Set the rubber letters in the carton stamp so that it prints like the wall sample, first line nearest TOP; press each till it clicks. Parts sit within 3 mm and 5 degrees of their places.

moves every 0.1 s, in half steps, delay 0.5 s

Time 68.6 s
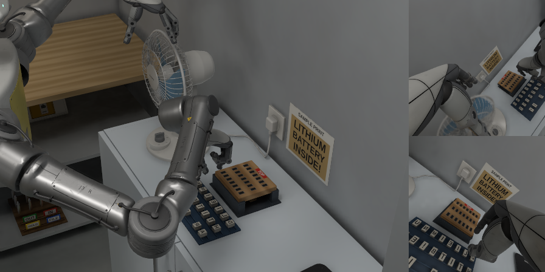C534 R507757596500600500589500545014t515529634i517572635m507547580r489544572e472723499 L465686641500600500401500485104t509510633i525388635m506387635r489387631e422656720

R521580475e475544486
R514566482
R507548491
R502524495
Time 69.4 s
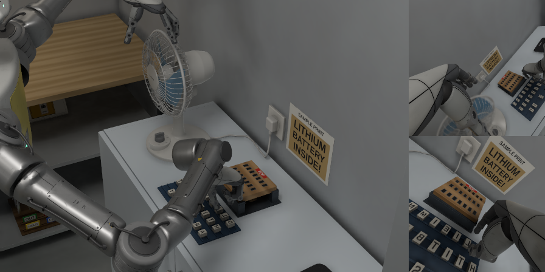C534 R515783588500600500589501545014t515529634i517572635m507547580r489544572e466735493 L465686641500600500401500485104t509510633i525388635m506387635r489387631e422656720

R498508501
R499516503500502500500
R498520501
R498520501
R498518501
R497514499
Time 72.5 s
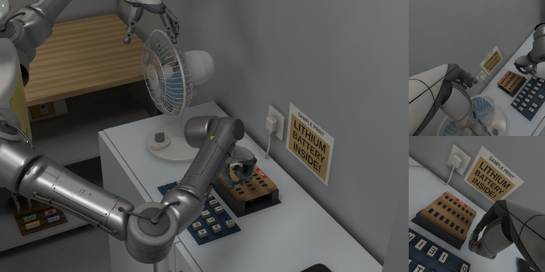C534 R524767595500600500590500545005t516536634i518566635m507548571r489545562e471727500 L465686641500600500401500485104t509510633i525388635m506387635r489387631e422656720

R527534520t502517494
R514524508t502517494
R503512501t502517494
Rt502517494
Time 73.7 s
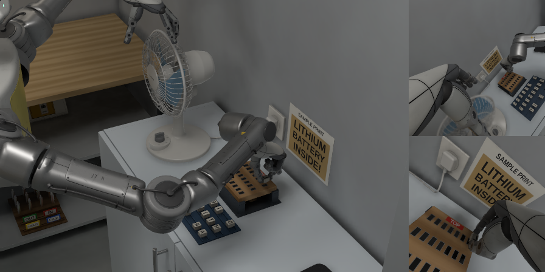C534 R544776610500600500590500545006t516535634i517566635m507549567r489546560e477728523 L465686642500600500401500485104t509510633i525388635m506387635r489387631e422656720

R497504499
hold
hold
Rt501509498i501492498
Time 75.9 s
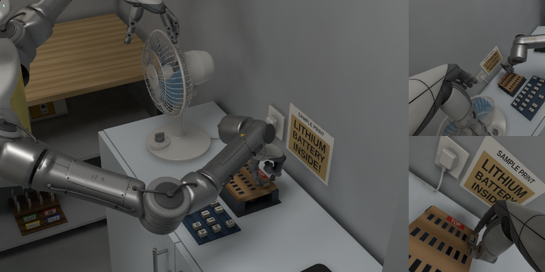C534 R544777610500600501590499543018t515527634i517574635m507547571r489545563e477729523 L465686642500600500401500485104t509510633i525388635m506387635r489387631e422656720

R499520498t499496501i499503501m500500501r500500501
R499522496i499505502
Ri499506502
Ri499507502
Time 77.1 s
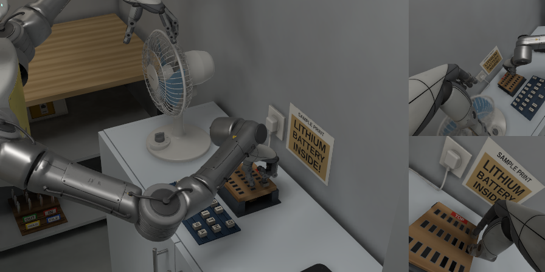C534 R539777608502600501590498543012t515529634i517569634m507547580r489544571e476731519 L465686641500600500401500485104t509510633i525388635m506387635r489387631e422656720

R417534461499498503500i500496499e473528450
R440560471e472536466
R463566482499498503500
R480554493
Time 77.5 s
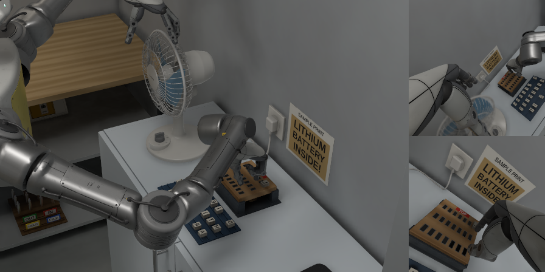C534 R529772603501600501590498544017t515529634i516578637m507547580r489544571e475729511 L466686642499600500401499485104t509510633i525388635m506387635r489387631e422656720

R490536497
hold
hold
hold
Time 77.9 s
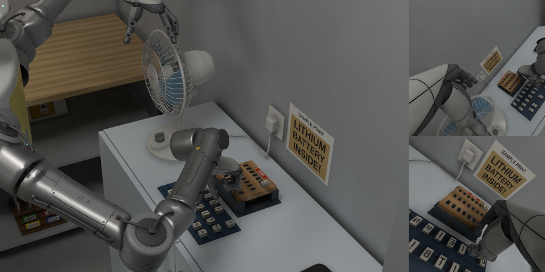C534 R513781596501600501590499544015t515529634i516573636m507547580r489544571e469735500 L465686641500600500401500485104t509510633i525388635m506387635r489387631e422656720

R499510498
R497522499
R497522499
R498514501
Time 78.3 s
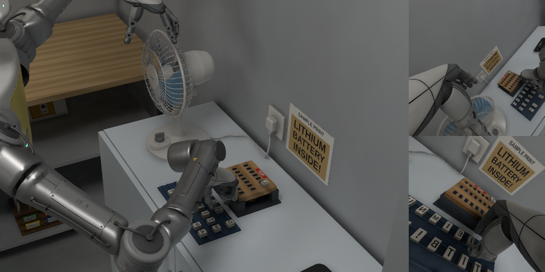C534 R511787595500600501589500545015t515529634i516573636m507547580r489544571e466738499 L465686641500600500401500485104t509510633i525388635m506387635r489387631e422656720

hold
hold
hold
Rt500503500i500496500
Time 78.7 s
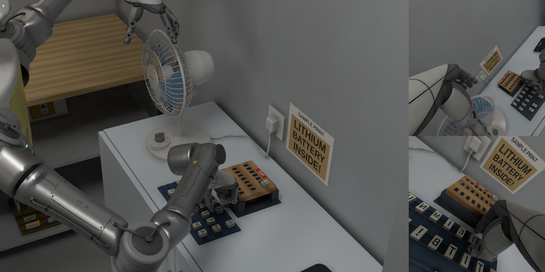C534 R511790595500600500589500545015t515529634i516573636m507547580r489544571e466739499 L465686641500600500401500485104t509510633i525388635m506387635r489387631e422656720

Rt501505500i500494500
Rt501505500i501494500
Rt501505500i501494500
Rt500501500i500498500
Rt501507498i501492498m500500499r500500499
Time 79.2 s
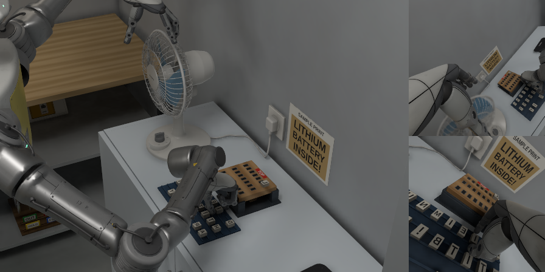C534 R511792595500600501589500545014t515530634i516572636m507547580r489544571e465740499 L465686641500600500401500485104t509510633i525388635m506387635r489387631e422656720

Rt501513496i502486495m500500496r500500497
Rt502517494i503483493
R499486498t502517495m500500497r500500497
R499464498t502518494i503483494m500500497r500500497
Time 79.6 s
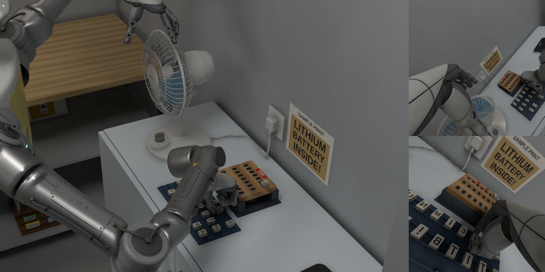C534 R511792595500600501589500545007t516534635i517567636m507547580r489544571e465740499 L465686641500600500401500485104t509510633i525388635m506387635r489387631e422656720

R503440503t502518494m500500497r500500497e513478506
R509422507t502518494m500500497r500500497
R518416513498498501500t502518494m500500497r500501497
R531418520t502517495m500500497r500501497
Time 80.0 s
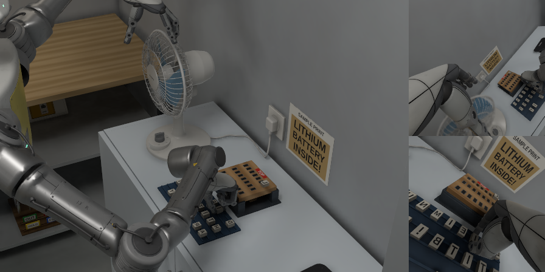C534 R511791595500600501589500545005t516535634i517565635m507547576r489544568e465740499 L465686641500600500401500485104t509510633i525388635m506387635r489387631e422656720

R546434532t502517495m500500497r500501497
R562458539t502517495m500500497r500501498
R570482544t502518494m500501498r500501499e522490564
R572506543e517500568
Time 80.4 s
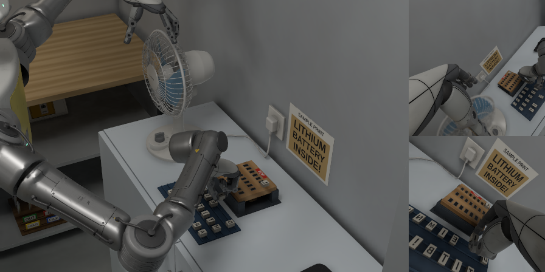C534 R513778596500600500589499545005t516535634i518565635m507547573r489544564e468735499 L465686641500600500401500485104t509510633i525388635m506387635r489387631e422656720

R569524540e512506566
R561534537e506512562
R545538528
R528534517
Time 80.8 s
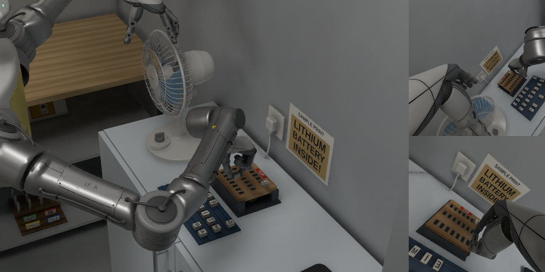C534 R527766605499600500589501546005t516535634i518565635m507548569r489545561e476726511 L465686641500600500401500485104t509510633i525388635m506387635r489387631e422656720

R515524507
R504512500
hold
hold
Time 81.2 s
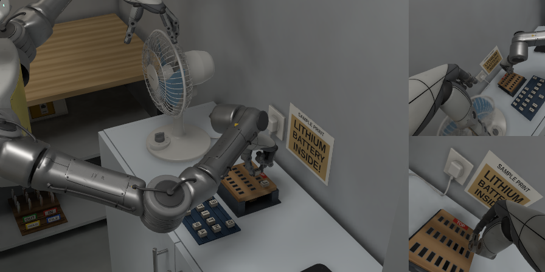C534 R539772612499600499589502546006t516535634i518565635m507548568r489546561e477727522 L465686642500600500401500485104t509510633i525388635m506387635r489387631e422655720

hold
R497506499501506497500
R497514499501512497500
R497516497500508500500
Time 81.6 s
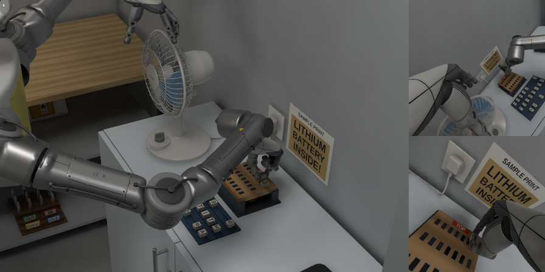C534 R542776614500600500589501546006t516535634i518565635m507548568r489546561e477728526 L465686641500600500401500485104t509510633i525388635m506387635r489387631e422655720

R497510499
R497506499
R497504499
hold
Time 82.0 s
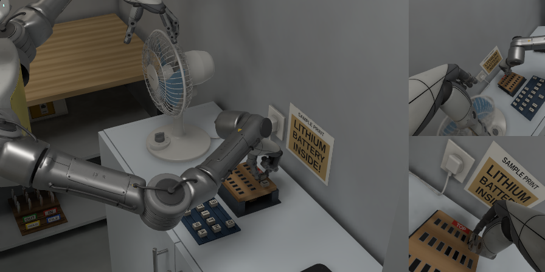C534 R542778614501600500591499542006t516535634i518565636m507548568r489546561e477729526 L465686642500600500401500485104t509510633i525388635m506387635r489387631e422656720

hold
hold
Rt502509498i500491498
Rt500501500i500500501
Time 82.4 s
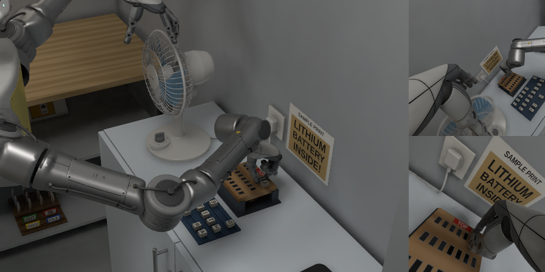C534 R542780614501600500591499541006t516535634i518565636m507548568r489546561e477730526 L465686641500600500401500485104t509510633i525388635m506387635r489387631e422655720

Rt500499500i500501500
hold
Rt500500499i500501499
Rt500499500i500502500
Rt499496500i500506500m500500501
Rt499495500i499507500m500501504r500499505
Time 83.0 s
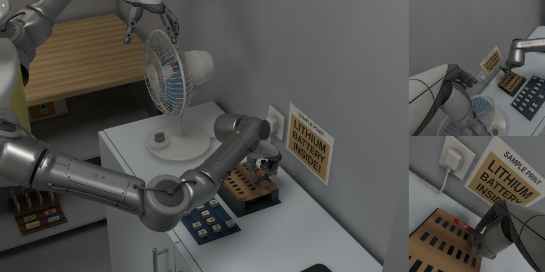C534 R542780614501600500591499541008t516533635i518566636m507548568r489546561e477730526 L465686641500600500401500485104t509510633i525388635m506387635r489387631e422656720

Rt499495500i498507500m500500506r500498507
Rt499495500i498505500m499500506r500498507
R499494498m499499504r500499505
R499484498t500499500m500499506r500500504
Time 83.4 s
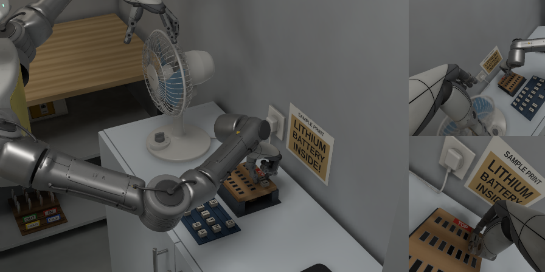C534 R542780614500600500591500541009t516532634i518567635m507548568r489546561e477730526 L465686641500600500401500485104t509510633i525388635m506387635r489387631e422656720

R494476496t501507499i501495499m500499504r500500501
R482480492t501514498i502488498m500500499r500501498
R474488488t500500501i500499501m500500501r500500501
R474496488t499499501i499501501r500500501
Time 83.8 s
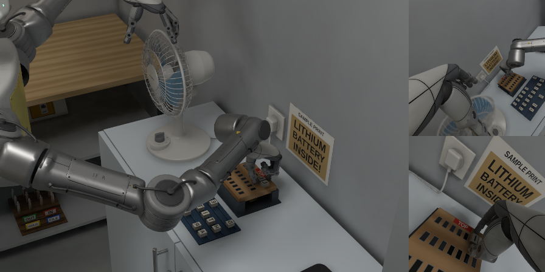C534 R542780614500600500591500541017t515528634i516574635m507548575r489543568e477730527 L465686642500600500401500485104t509510633i525388635m506387635r489387631e422656720

R482504492t499494501i499504501r500500502
R490510495
R497514497
R497520499t500499500
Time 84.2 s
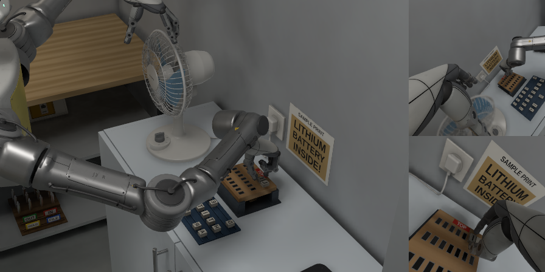C534 R539776613501600500591499541006t516536633i517568634m507547578r489544570e477729524 L465686642500600500401500485104t509510633i525388635m506387635r489387631e422656720

R497524499t500499500
hold
hold
R487502488i500502501e498506494
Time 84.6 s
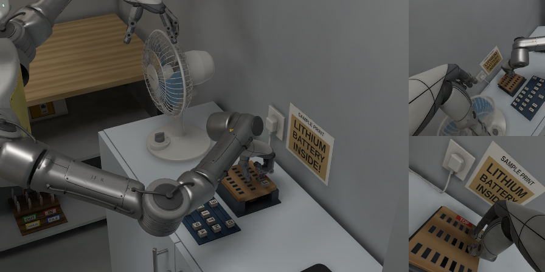C534 R537777612501600500591499541013t515530634i516572635m507547580r489544571e477729522 L465686641500600500401500485104t509510633i525388635m506387635r489387631e422656720

R474484476e496502478
R456478457499498503500
R436478443
R426492434499496503500i500499500
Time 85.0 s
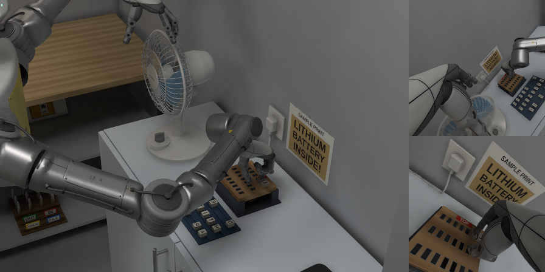C534 R537777612502600501591498541014t515529634i516571635m507547580r489544571e476730522 L465686641500600500401500485104t509510633i525388635m506387635r489387631e422656720

R428508433
R431522436499496503500e467520429
R432530440e462524433
R438536444
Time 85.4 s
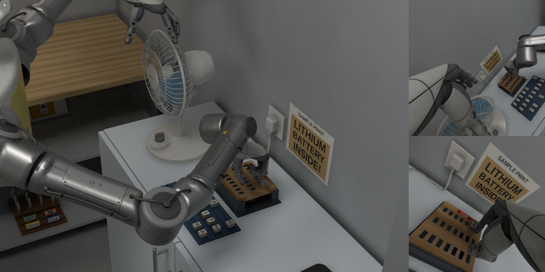C534 R531775606501600501591499541015t515529634i516573636m507547580r489544571e475730516 L466686642499600500401499485104t509510633i525388635m506387635r489387631e422656720

R447540451499498503500
R462540467
R479534484500498500500
R492518495500498500500
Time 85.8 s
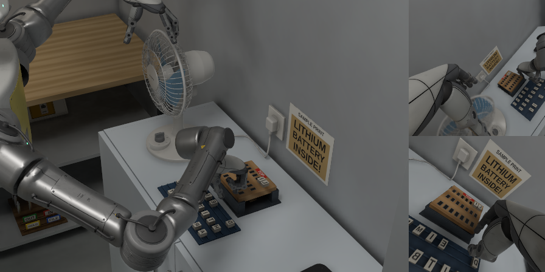C534 R516777593501600500590499544015t515529634i517572636m507547580r489544571e469732499 L465686641500600500401500485104t509510633i525388635m506387635r489387631e422656720

R497506497
hold
hold
R498508501
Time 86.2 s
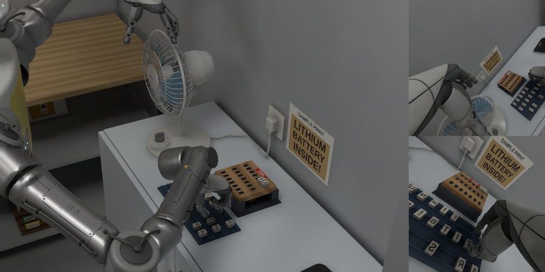C534 R506785584501600500589499545015t515529634i517572636m507547580r489544571e462736488 L465686641500600500401500485104t509510633i525388635m506387635r489387631e422656720

R498518501
R498520501
R500514500
R499506498500502500500
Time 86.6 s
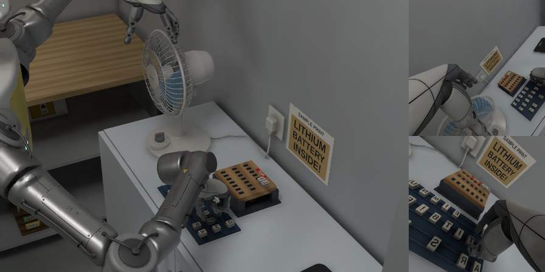C534 R506787583500600500589500545015t515529634i517572636m507547580r489544571e461737487 L465686641500600500401500485104t509510633i525388635m506387635r489387631e422656720

R497500499
R498498501500500500500
hold
Rt500501500i500498500
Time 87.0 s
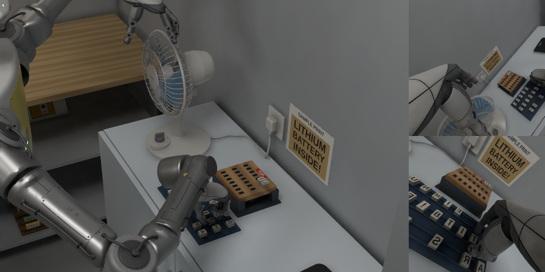C534 R506791583500600500589500545015t515529634i517572636m507547580r489544571e460739487 L465686641500600500401500485104t509510633i525388635m506387635r489387631e422656720

Rt501504500i500494500
R497498499
Rt500504500i500494500
Rt501503500i501494500
Rt500501500i501496499
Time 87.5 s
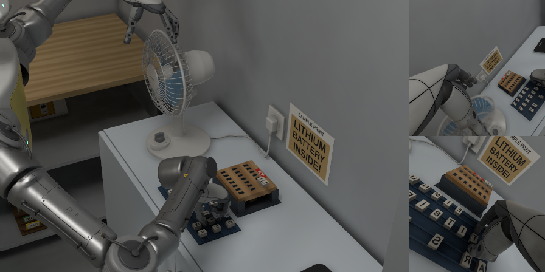C534 R506791583500600500589500545015t515529634i517572636m507547580r489544571e460739487 L465686641500600500401500485104t509510633i525388635m506387635r489387631e422656720

Rt500508498i501491497m500500498r500500498
Rt501515495i502485494m500500496r500500497
R498496501t502517494i503484494r500500497
R501476504t502518494i503483494m500500497r500500497
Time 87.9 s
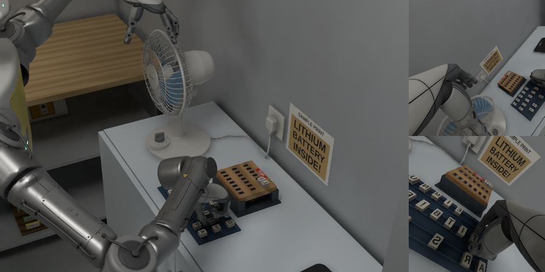C534 R506791583500600500589500545008t516533634i517567636m507547580r489544571e460739487 L465686641500600500401500485104t509510633i525388635m506387635r489387631e422656720

R508454510t501517495m500500497r500500497
R522440524t501517495m500500497r500500497e527478526
R536438538t501517495m500500497r500500497e534480545
R547446551t502517495m500500497r500501497
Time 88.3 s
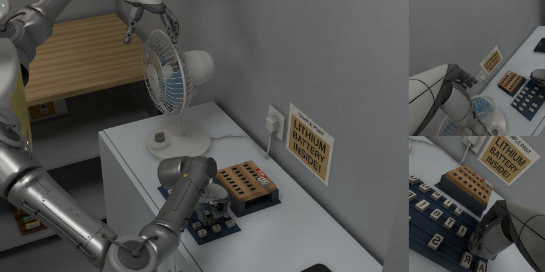C534 R506791583500600500589500545006t516534634i517564635m507547577r489544569e460739487 L465686641500600500401500485104t509510633i525388635m506387635r489387631e422656720

R556458558t502517495m500500497r500501497
R560470563t502517495m500500497r500501497
R561478565t502517495m500501497r500501498
R560488563t502517495
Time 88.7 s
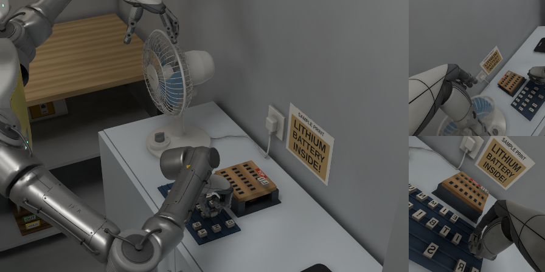C534 R510782587500600500589500545006t516534634i517564635m507547573r489544565e465734492 L465686641500600500401500485104t509510633i525388635m506387635r489387631e422656720

R562494562t502517495r500501499e521496580
R559502561t502517495e515500580
R553508555t502517495e511498575
R538512539t502517495
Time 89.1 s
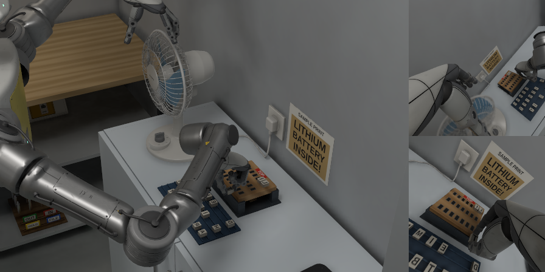C534 R522774600499600500589501545006t516534634i517564635m507548570r489545561e473729507 L465686641500600500401500485104t509510633i525388635m506387635r489387631e422655720

R524514523t502517495
R510510509t502517495
R503502501t502517495
Rt502517495
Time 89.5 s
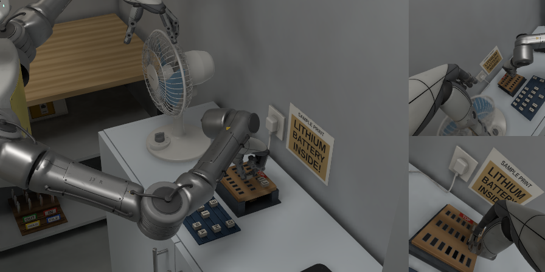C534 R535774613499600499589501545006t516534634i517564635m507549568r489546560e477728524 L465686641500600500401500485104t509510633i525388635m506387635r489387631e422655720

Rt502517495
Rt502517495
R499506496t502517495
R500512496502504499500t502517495
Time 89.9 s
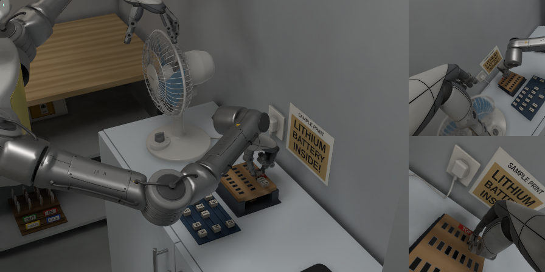C534 R540776618499600499589501545006t516534634i517564635m507549568r489546560e478728529 L465686642500600500401500485104t509510633i525388635m506387635r489387631e422655720

R499514498t502517495
R497510499t502517495
R497508499t502517495
hold
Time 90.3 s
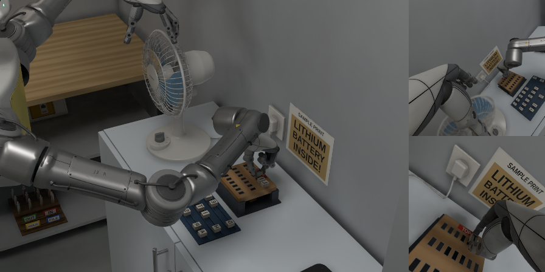C534 R540776618500600500589500545007t516534634i517564635m507549568r489546560e478728529 L465686642500600500401500485104t509510633i525388635m506387635r489387631e422655720

R499504498
Rt502518494
Rt502517494i502484494
hold
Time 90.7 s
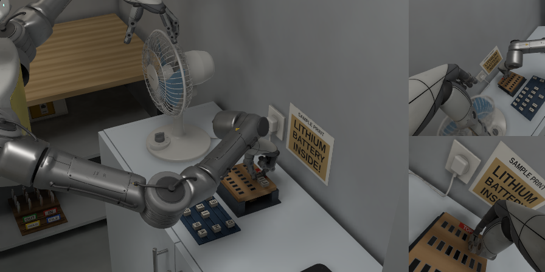C534 R541779618500600501590500543007t516534634i517564635m507549568r489546560e477729529 L465686642500600500401500485104t509510633i525388635m506387635r489387631e422655720

Rt502513496i502488496
Rt501505499i501496499
Rt500500501i500501500
hold
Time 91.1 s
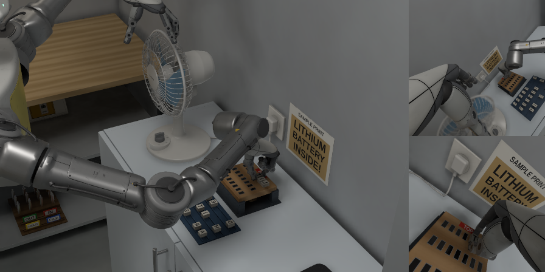C534 R541780618500600501590500543007t516533634i517564635m507549568r489546560e477730529 L465686641500600500401500485104t509510633i525388635m506387635r489387631e422655720

Rt500500499i500501500
Rt500499500i500501500
Rt500497500i500503500
Rt499496500i499507500m500499503r500499503
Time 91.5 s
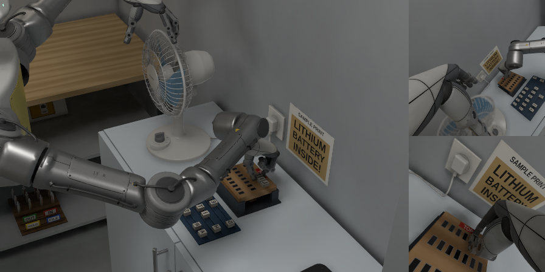C534 R541780618500600501590499543009t515532634i517564635m507549568r489546560e477730529 L465686641500600500401500485104t509510633i525388635m506387635r489387631e422655720

Rt499495500i499508500m500498505r500498506
Rt499495500i499507500m500499508r500497507
R497498497i499505500m500500505r500499506
R497488497r500500505
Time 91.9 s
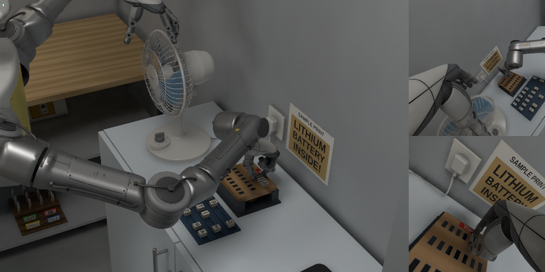C534 R541780618500600501590500543010t515531634i517566635m507549568r489546560e477730529 L465686642500600500401500485104t509510633i525388635m506387635r489387631e422655720

R495478498t500501500m499500505
R487476494t501509499i501492499m499500503r500500501
R479484491t501516497i502485497m500500499r500500497
R474492488t500501500i500499500m500500501r500500501
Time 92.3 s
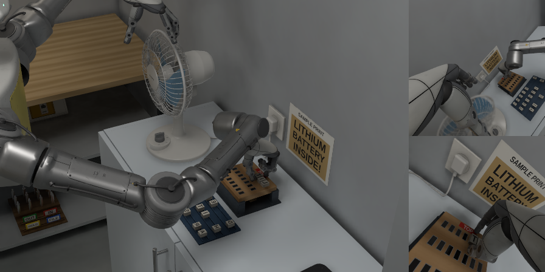C534 R541780618500600501590500543017t515527634i516574635m507547575r489543567e477730529 L465686642500600500401500485104t509510633i525388635m506387635r489387631e422655720

R475500490i499504501
R485508493498500501500
R493514498
R497516499e497514508
